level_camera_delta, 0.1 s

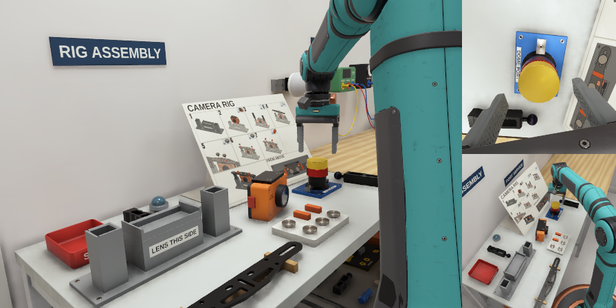R 232 201 958, 0 100 0, -91 0 41, 80. Camera 323, -1 21 98, 100 5 0

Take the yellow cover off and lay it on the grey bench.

R499531498
